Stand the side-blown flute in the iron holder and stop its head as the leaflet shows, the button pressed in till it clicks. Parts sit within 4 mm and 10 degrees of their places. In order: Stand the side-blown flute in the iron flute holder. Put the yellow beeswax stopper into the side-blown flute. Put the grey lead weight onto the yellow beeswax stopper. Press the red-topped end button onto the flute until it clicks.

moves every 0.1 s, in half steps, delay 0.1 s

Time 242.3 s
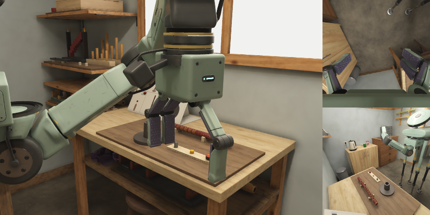C514 R509541340500600500449500586120e490516421

hold
R500496500
R500484500e500484500
R500468500e500466500
R499452499e500454500
R500444500e497450497
R500448500e497454497
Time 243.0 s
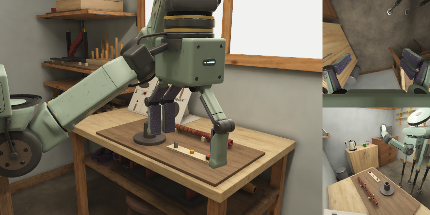C514 R509534340500600500449500586120e490510421

R500456500e499458499
R500462500e501462501
R500460500e501458501
R500456500e501456501
R500458500e500456500
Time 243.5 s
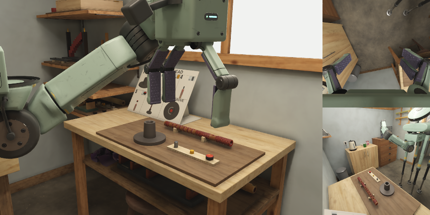C514 R509522340500600500449500586120e490499420

R500462500e501458501
R500472500e501464504
R500486500e501480504
hold
hold
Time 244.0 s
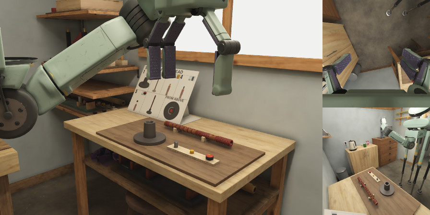C514 R509514340500600500449500586120e490489421

hold
R500498500
B501501500
B506506500
B515515500
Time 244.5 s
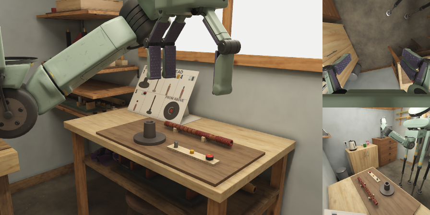C514 R509514340500600500449500586120e490489421

B523524500
B528528500
B525525500
B517517500
hold
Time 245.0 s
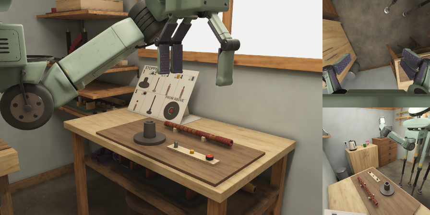C514 R513514356500600500449500586120e494489436

hold
hold
hold
hold
hold
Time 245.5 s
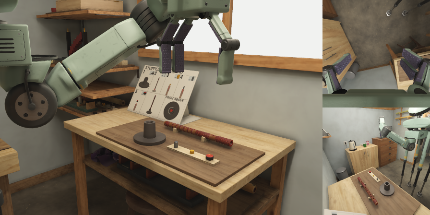C514 R513514357500600500449500586120e495489438

hold
R505508523501494499460
R509516549503486497460
R515524579503478497460
R518530597504472496460
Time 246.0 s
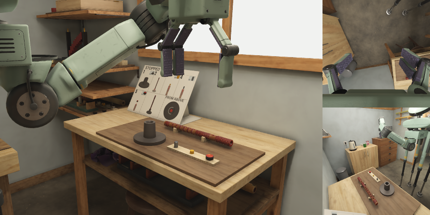C514 R514516364501600501444500583114e494490442

R521534608506468495460
R519534610506468495460
R519534610507470496460
R521536611507468496468
R521536611507468496500
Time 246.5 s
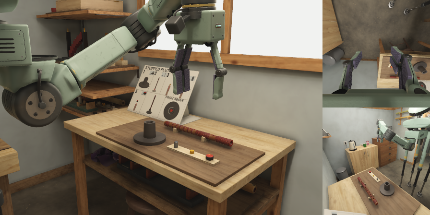C514 R520525392505600507423499564070e484495464

R521536611507468496500
R519536610507468496500
R521536608507468496500
R521538608509468498500
R521538608509468498500
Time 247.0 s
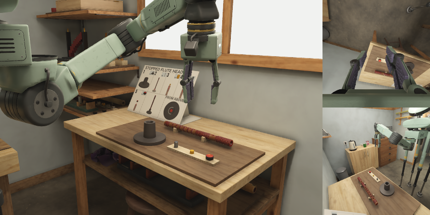C514 R525535420505599513408500539052e471501480

R519538610509468498500
R519538610509468498500e449498528
R519540610509470498500e450484519
R521540611509468498500e458492517
R521540611509468498500
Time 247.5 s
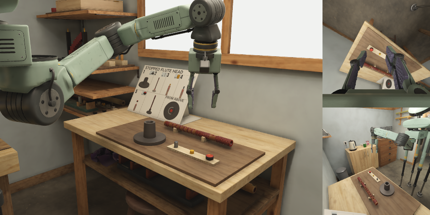C514 R531546452501598522400499508052e457502490

R519542607507468499500
R518542606508468500500
R519542607508468500500
R520544604508470500500
R519546607508470500500
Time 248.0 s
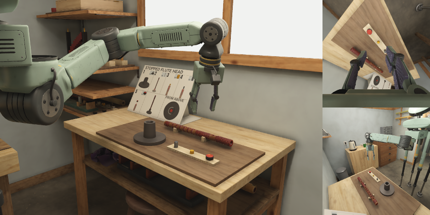C514 R535556477494596527402499482052e454506492

R520546604508470500500
R521546603510468502500
R521552603510468502500
R520554601510468502500
R518554600507470502500
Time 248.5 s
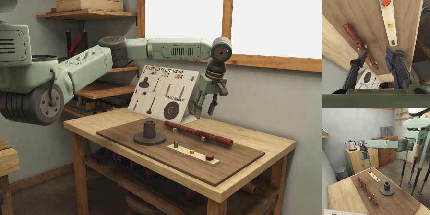C514 R540569505484594531410499456052e459512493

R521558600508468503500
R520562593508470503500
R520564587508472503500
R514552569507478502500
R511538544506484500500
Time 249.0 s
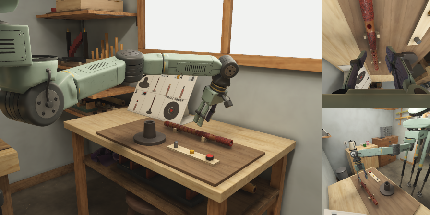C514 R544584529472591529426499433052e472524488

R509520522
R507506505503498500500
hold
R501500499
hold
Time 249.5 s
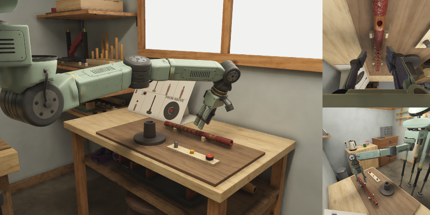C514 R545588534469590530430500429052e479528484

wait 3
R494516500
R489532500500500500490
R484546501
R486548502
R490544504
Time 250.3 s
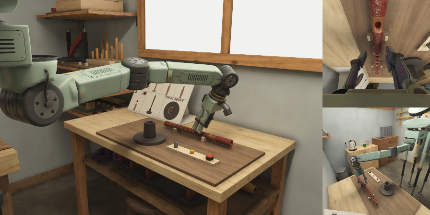C514 R543593534469590530430500429048e476531486

R493536504
R497518503
hold
hold
R500500500499500499471
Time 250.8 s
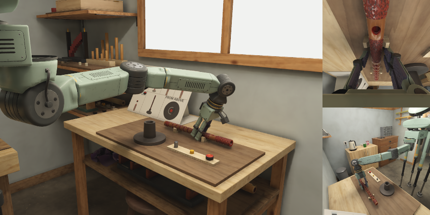C514 R541600534470590530430500429042e475534487

hold
hold
hold
hold
hold
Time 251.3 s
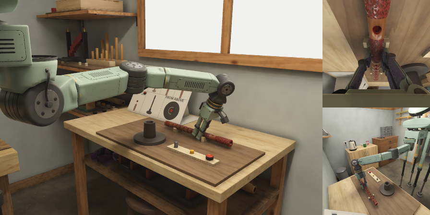C514 R541601534470591530430500429024e474534488

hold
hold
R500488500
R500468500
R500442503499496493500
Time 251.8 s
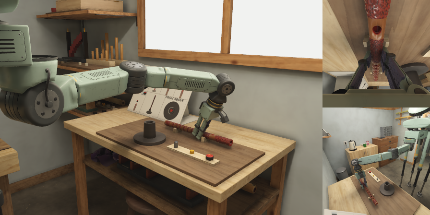C514 R541599534470591530430500429024e474534488

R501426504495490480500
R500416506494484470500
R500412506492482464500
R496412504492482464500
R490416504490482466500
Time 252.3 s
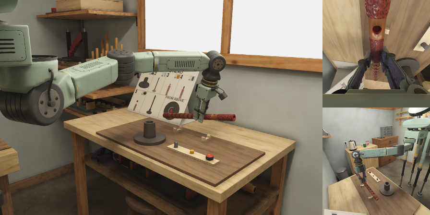C514 R541579535488597523439511421024e464524493

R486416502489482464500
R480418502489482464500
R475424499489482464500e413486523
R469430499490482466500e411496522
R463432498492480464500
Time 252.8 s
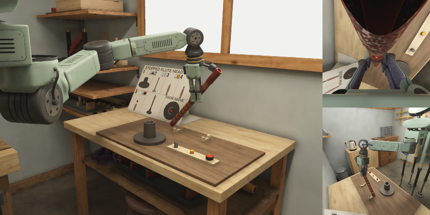C514 R536559535516598515458520412024e444516499

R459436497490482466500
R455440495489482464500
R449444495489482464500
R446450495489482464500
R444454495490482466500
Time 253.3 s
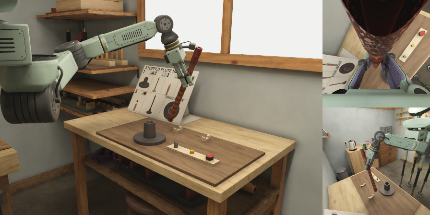C514 R525542534544589512481523404023e419517502

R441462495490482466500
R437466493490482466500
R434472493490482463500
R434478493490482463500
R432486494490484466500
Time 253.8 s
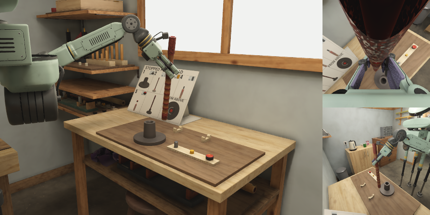C514 R509533533568571516504517402023e392527499

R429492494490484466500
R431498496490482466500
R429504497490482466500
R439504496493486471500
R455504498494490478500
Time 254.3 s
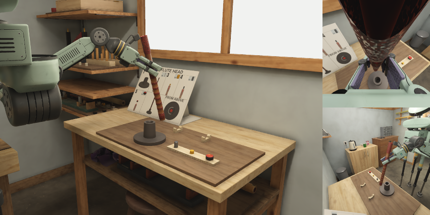C514 R490532531584549523524505403023e370547487

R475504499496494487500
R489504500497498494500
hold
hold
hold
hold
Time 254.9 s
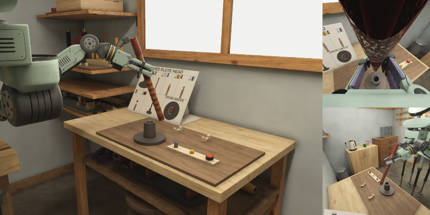C514 R486533531587542525527500404023e364556481

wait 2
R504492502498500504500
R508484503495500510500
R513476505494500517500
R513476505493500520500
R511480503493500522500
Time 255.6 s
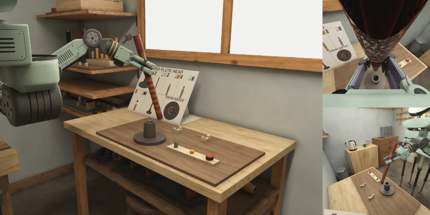C514 R487530532584549523527499404023e366549485

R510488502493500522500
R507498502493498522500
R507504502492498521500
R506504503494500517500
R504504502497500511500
